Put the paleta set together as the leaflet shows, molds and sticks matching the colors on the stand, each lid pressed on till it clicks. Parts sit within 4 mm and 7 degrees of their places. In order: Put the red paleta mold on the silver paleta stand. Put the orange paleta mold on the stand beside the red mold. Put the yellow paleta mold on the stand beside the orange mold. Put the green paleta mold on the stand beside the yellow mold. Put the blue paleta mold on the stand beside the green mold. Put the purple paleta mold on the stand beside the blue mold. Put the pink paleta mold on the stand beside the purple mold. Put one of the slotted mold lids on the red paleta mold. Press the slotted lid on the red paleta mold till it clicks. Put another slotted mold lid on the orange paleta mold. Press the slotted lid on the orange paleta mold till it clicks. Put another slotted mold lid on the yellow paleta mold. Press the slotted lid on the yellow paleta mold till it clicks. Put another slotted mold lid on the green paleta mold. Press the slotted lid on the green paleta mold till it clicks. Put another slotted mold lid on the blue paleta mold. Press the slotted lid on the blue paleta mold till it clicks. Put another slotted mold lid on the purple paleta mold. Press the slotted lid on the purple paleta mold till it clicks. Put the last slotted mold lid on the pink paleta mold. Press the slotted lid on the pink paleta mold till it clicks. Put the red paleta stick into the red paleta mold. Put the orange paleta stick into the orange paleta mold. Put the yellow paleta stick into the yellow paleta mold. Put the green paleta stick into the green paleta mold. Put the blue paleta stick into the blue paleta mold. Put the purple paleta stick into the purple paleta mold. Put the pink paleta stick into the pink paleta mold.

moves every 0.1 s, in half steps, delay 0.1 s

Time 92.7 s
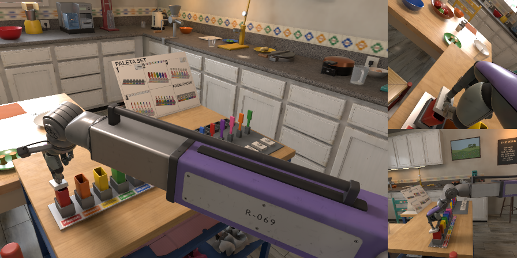C529 R413622400500600498436502577000t516535620i516561622m507534579r492530572l482531564e457573371

R501486504494498494500t500484502i499515501m499502506r500501503
R497494507493498493500t500485501i500513500r500501502l500501502
R497498509493500493500t500487500i500512499l500501504
R497500509493500493500t500488500i500512499m500500501r500500501
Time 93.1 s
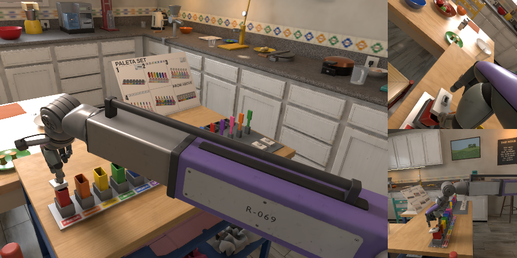C529 R413620401504600494435508576028t515515622i515580623m506537586r491531577l482532568e454570374

R497502509491498494500t500491500i500509499
R497504507490498492500
R497504507492498491500
R497504507493498493500i500501500
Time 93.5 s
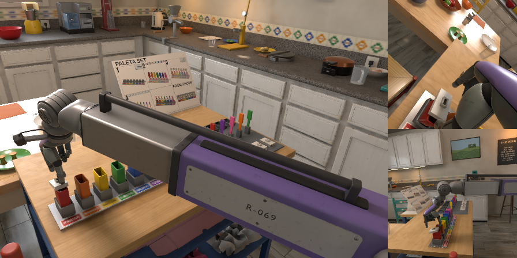C529 R412621402509599489435514575041t515506622i515589622m506537587r491531579l482532570e452570378

R497504507493498493500
R497504507493498493500
R499502506494500494500
hold
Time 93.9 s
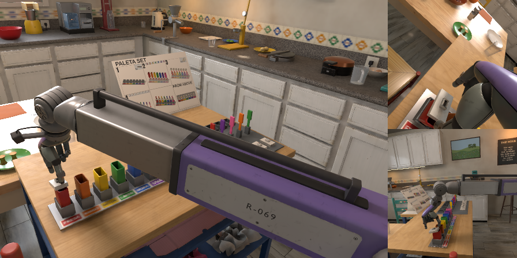C529 R411622403514598484435522573042t515506622i515590622m506537587r491531579l482532570e447569382

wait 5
R504496499
hold
hold
hold
R502510496498498501500
R505520492t500501499i500498500
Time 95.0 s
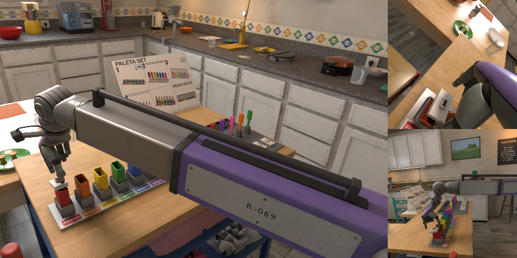C529 R411622403515598483436522573042t515506622i515590622m506537587r491531579l482532570e447569382

R506526494498498501500t500504500i500495501
R507522496
R505512497i500494500
R503504498
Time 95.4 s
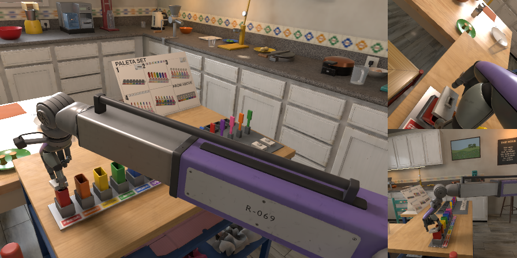C529 R412627402514597483435523572037t515509622i515586623m506537587r491531579l482532570e448573382

Rt500501500i500495500
Ri500493500
Rt500502499i500493500
Rt500504499i500498500
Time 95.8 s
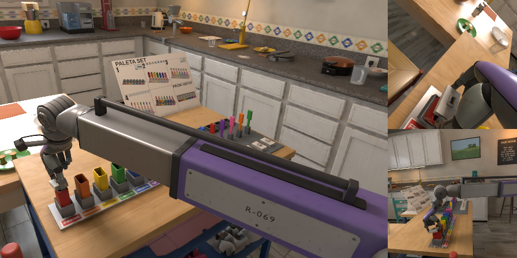C529 R412627402514597482435523572033t515510622i516579623m506537587r491531579l482532570e448574382

Rt500506499i500495500m500500499
Rt501513499i501486499m500498496r500499496l501499498
Rt501519497i502476497l501499496
Rt501520496i502476496m501498496r500499496
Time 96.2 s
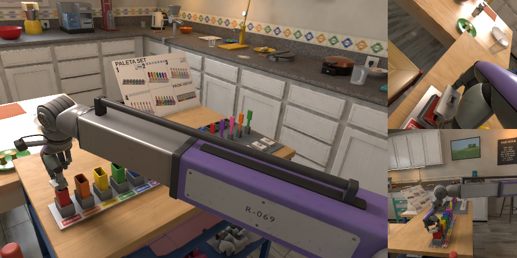C529 R412627402514597482435523572029t515512622i516577623m506535585r491531577l482532569e448574382

Rt501523496i502476496m501498496r500499496l502499496
R504494499m500498496r500499496l502500496
R504486499t501523495m500499496r500499496l501500496
R504482499504500502500m500499496r500499496l501499496
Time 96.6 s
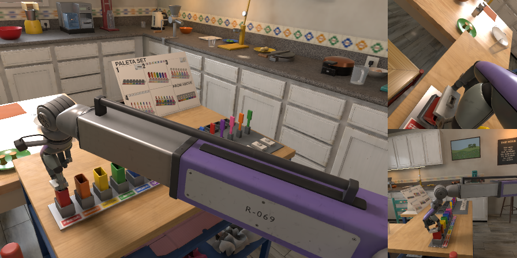C529 R412627402514597483435523572028t515512622i515576623m507533580r492530573l484531564e448574382

R503482498507500507500m500499496r500499496l500499496
R506486494510500508500m500499496r500499496l500500497
R507488493511502510500m500499496r500499496
R509490492511502510500m500500496r500500496l500501499
